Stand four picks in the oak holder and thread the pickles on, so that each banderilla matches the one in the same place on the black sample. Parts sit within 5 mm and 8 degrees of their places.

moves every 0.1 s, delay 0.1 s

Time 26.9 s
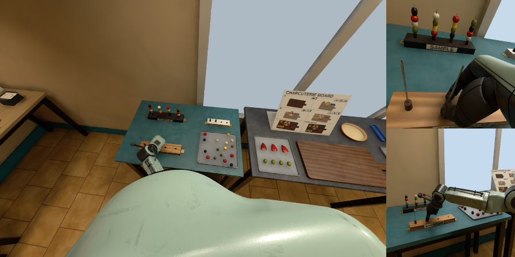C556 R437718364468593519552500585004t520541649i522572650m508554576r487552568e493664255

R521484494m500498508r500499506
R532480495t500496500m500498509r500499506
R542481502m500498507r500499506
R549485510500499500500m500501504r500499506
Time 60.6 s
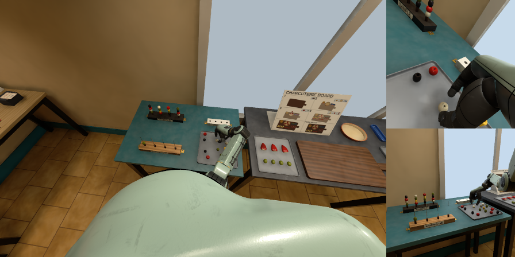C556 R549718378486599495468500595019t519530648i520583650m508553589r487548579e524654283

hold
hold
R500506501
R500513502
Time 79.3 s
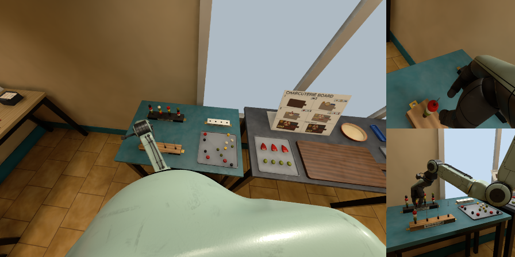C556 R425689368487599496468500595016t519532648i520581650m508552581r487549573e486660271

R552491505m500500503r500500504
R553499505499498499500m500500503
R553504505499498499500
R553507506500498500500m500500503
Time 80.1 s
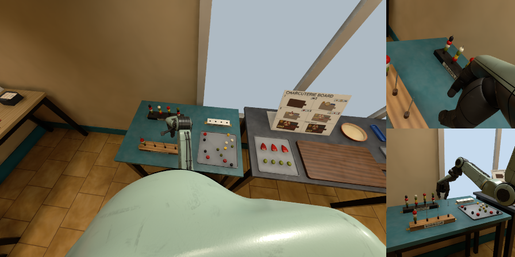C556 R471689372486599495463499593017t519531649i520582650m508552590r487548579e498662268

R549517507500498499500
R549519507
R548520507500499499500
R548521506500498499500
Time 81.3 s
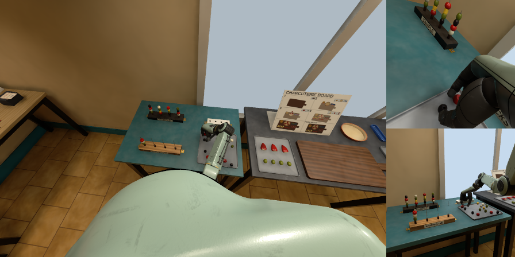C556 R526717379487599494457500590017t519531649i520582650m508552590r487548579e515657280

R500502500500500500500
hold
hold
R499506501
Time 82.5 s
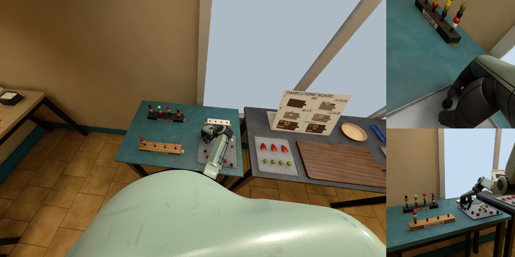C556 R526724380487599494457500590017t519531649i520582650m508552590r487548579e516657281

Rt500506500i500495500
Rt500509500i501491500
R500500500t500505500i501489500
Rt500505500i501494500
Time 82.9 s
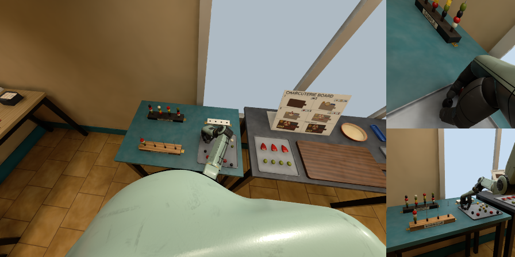C556 R526725380487599494457500590007t519538649i521576650m508552590r487548579e516657281

R500499500t500502499i500499499
R500494500t501507498i501496498m500500498r500500499
R498486499t501512497i501490497m500499496r500500496
R489475499t501513496i502487496
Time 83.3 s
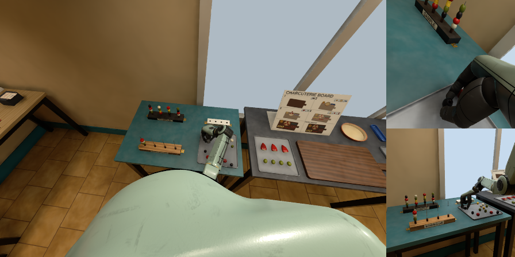C556 R526723380487599494456500590005t520539649i521574650m508552589r487548579e516657281

R479468498m500500496r500500496
R467468496t501513496i502487496m500500496r500500497
R457470495500500500500m500500496r500500497
R452474495t502513496m500500496r500501497
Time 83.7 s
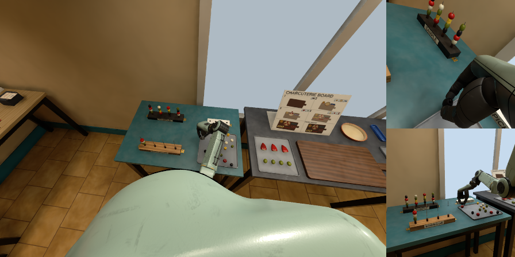C556 R514709379488599494457500590004t519540648i521573650m508552584r487549574e511659277

R450478495m500500496r500501497
R449481495
R449483495m500500496r500501497
R448484494
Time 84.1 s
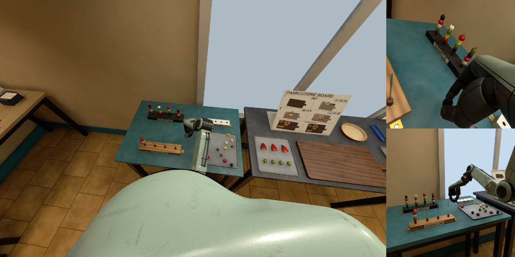C556 R492700377488599494457500590003t519540648i521573650m509552579r487550571e504661272

R447484494
R448484494m500502499r500501498
R449484495
R448484495
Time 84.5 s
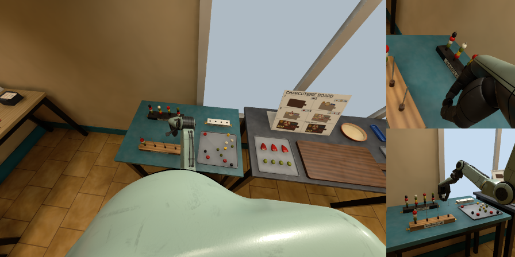C556 R469692374488599494457500590004t519540648i521573650m509553576r487551568e499662270

R448484494
R448485494
R447486495
R447490494
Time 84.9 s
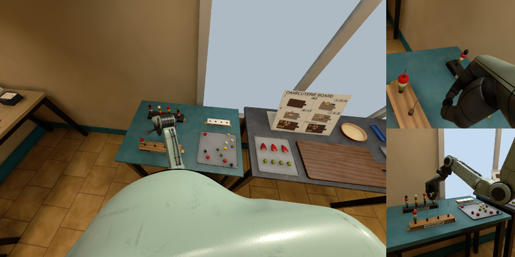C556 R445685372488599494457500590004t519540648i521573650m509554576r487551567e493661272

R449493494
R456498495
R465503496
R476505497
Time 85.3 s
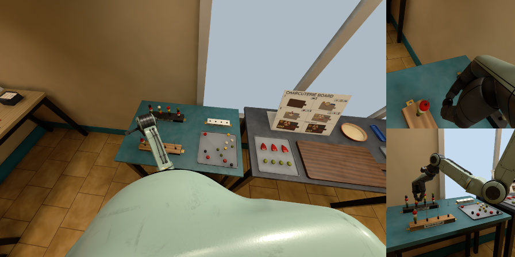C556 R424684369488599494457500590004t519540648i521573650m509554576r487551567e485659276

R486505498
hold
R499500500500500501500
hold
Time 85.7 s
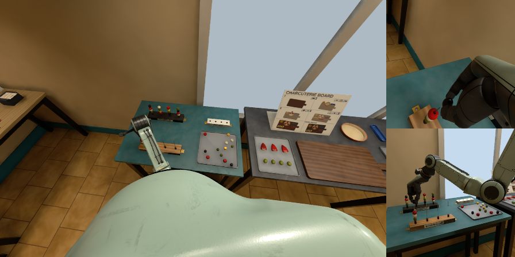C556 R419685369488599494457500590004t519540648i521573650m509554576r487551567e482658276

hold
R499502498
R497504496
R497505496
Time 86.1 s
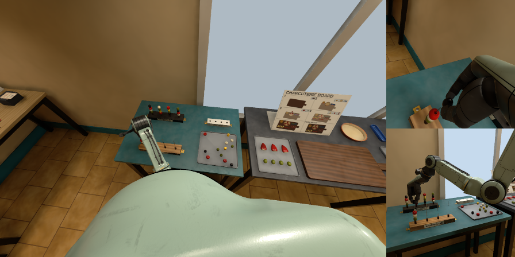C556 R418686368487599494457500590004t519540648i521573650m509554576r487551567e482658276

R498505498
R499507499
R500509500
R500515500
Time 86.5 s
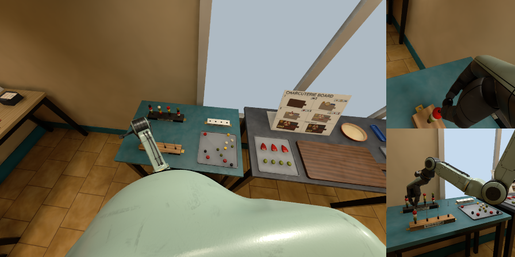C556 R417689367487599494457500590004t519540648i521573650m509554576r487551567e483659275

R500519500
R500516500
R501511500
R501506500
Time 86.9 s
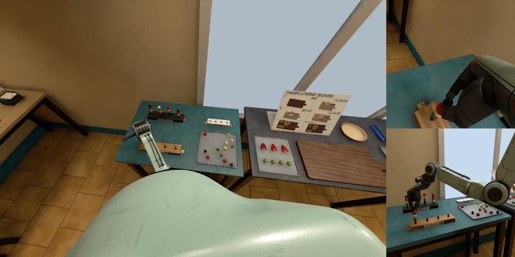C556 R417696367487599494457500590004t519540648i521573650m509554576r487551567e483659273

hold
Rt503512497m500500499
hold
Rt502509497i501490497
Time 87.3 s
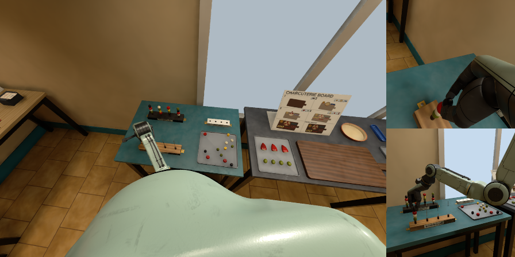C556 R417697367487599494457500590005t520540648i521573650m509554576r487551567e484660273

Rt500503499i500497499m500500501
R500501500t499500500i500501500m500500501
Rt499500500
Rt499500500i500501500
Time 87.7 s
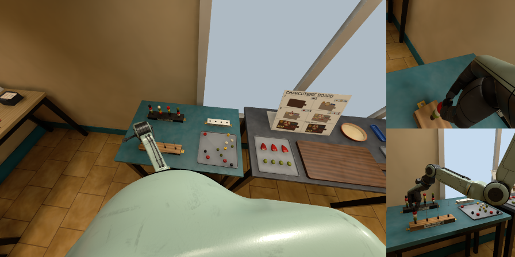C556 R417697367487599494457500590007t519538649i521574650m509554576r487551567e484660273

Rt500499500i500501500
R500499500t500497500i499503500
R500494500t500492500i499507500m500499503r500499504
R501487500t501490500i499509500m500498505r500497507
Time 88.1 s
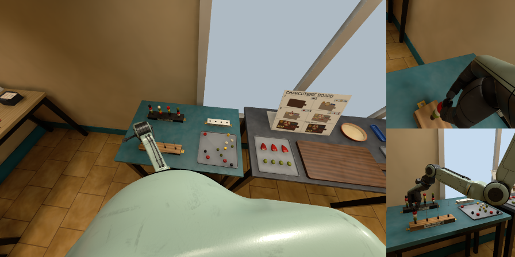C556 R417696367487599494457500590010t519537649i521577650m509554576r487551567e484660273

R506478498m499499509r500498509
R515471496500499500500t500496500r500499507
R529473492500498500500m499500507r500500505
R541479489499496500500r500500503
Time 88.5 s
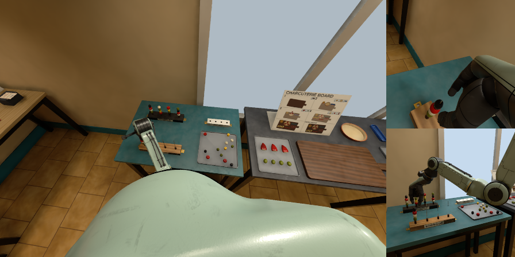C556 R422686366487599495456499590022t520528649i520585650m508552585r487549577e485660273

R548487488499494500500r500500502
R550493487499493499500m500501502
R550500487499493499500
R550504487499493499500
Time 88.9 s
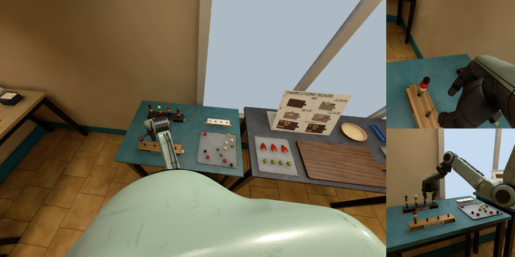C556 R443681360488599493448500586022t519527649i520585650m508552589r487549579e492662268

R550506488499494500500
R550507488499494500500
R551509488500493499500
R551511489500493499500
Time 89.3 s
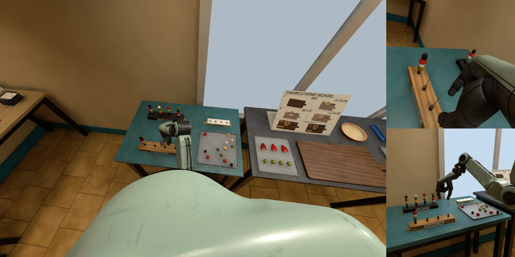C556 R465683355488599492440499580022t519527649i520585650m508553589r487549579e498663261

R550512490499493499500
R549513491499493499500
R549516492499493499500
R549518493499493499500
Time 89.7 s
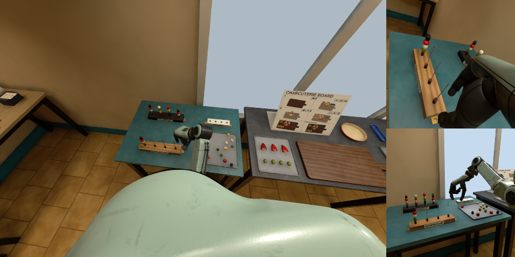C556 R488689350489599491432499574022t519527649i520585650m508553589r487549579e502664258

R548520494499493499500
R548522495500493499500
R547523495500494499500
R545525495499494499500
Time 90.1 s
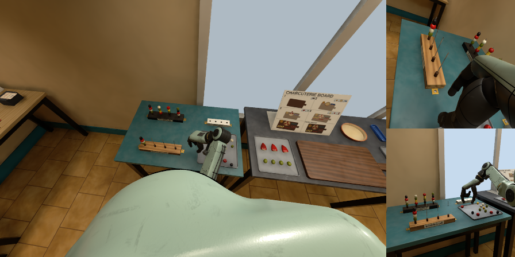C556 R509698348490599490425499566022t519527649i520585650m508553589r487549579e506663261

R542528496499494499500
R538531497500495499500
R529530497
R519527498
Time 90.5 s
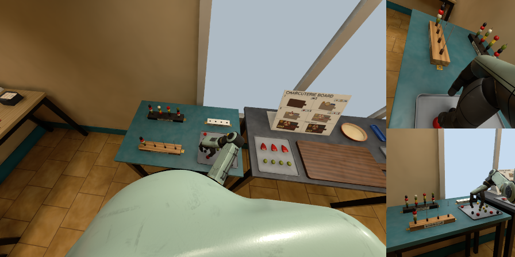C556 R526711346491599489420499560022t519527649i520585650m508553589r487549579e512662265

R509520499
R503512499
R500505500
hold
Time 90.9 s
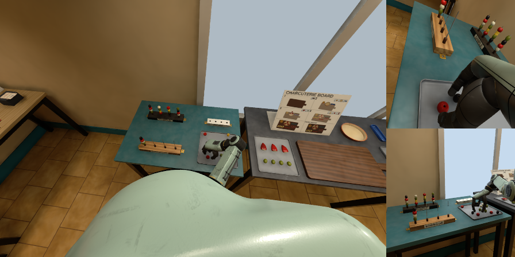C556 R530718345491599489420500560022t519527649i520585650m508553589r487549579e514661267

R500500500
hold
R500501500
R499507501
R499513501
R499513501500499500500
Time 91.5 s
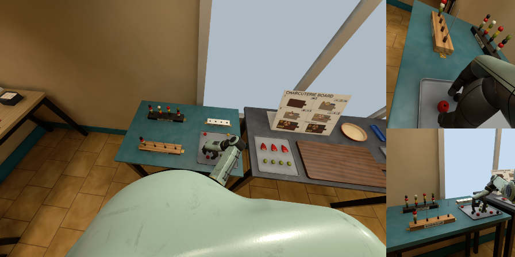C556 R530720346492599489420500560022t519527649i520585650m508553589r487549579e514661267

R500510501
R500506500
hold
hold
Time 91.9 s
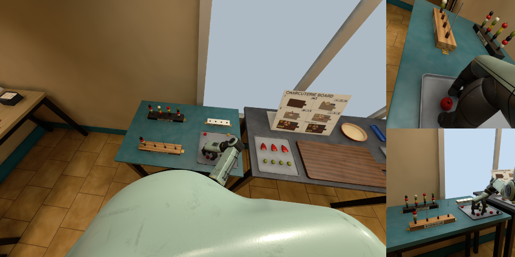C556 R530725346492599489420500559022t519527649i520585650m508553589r487549579e515661267

hold
Rt500504500i500495500
R500501500t500507500i500492500
Rt500510500i501489500
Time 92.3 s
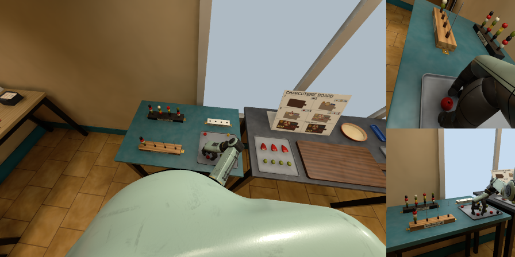C556 R530725346492599489420500559020t519529649i520583650m508553589r487549579e515661267

Rt500511500i501493500
Rt500504500i501493500
R500499500t500501499i500495499
R500494500t500505498i501490497m500500497r500500498
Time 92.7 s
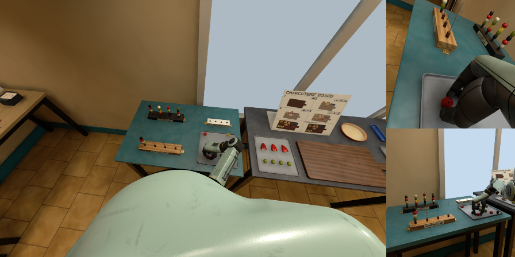C556 R530725346492599489420500559010t519536649i521577651m508553589r487549579e515661267

R498486501t501512496i502487495m500500496r500500496
R490474502t502514496
R481465504t502515496i502488497m500500496r500500497
R471462505m500500496r500500497
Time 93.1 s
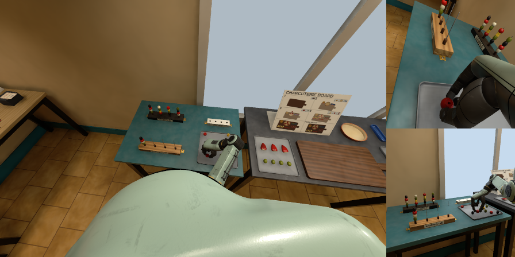C556 R527716346492599489420500559009t520536648i521574650m508553586r487549576e513661266

R463463507t501513497r500500497
R458466509i502487496m500500496r500500497
R455469510r500501497
R453472510m500500496r500501497
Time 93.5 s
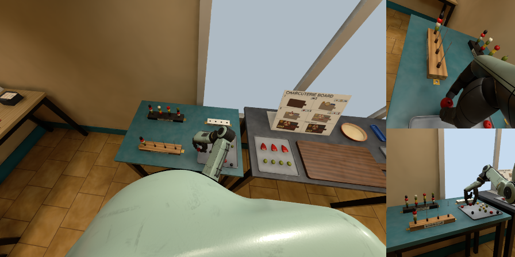C556 R511700350493599489420501559008t520536649i521574650m508553581r487549572e509662265

R452475509
R450478510m500500497r500501497
R449480511
R448482511
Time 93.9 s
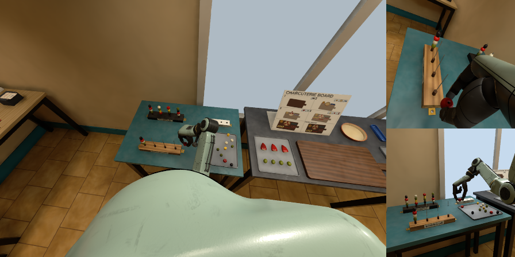C556 R489689354493599489419501559008t520536649i521574650m508553577r487550569e505662267

R448484512m500501499r500501499
R447487513
R447491514
R447495514
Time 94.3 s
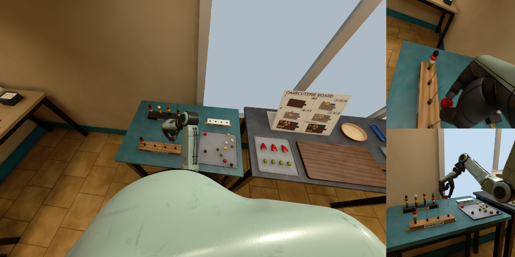C556 R465683360493599488419501559009t520536649i521574650m508554576r487551567e500661273

R449499514
R456504513
R464508510
R476508506
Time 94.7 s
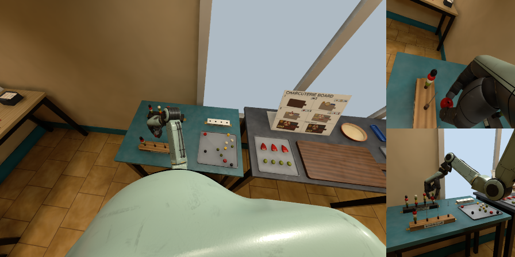C556 R445683365493599488419501559009t520536649i521574650m508554576r487551567e493658280

R487506503
R495504502
hold
hold
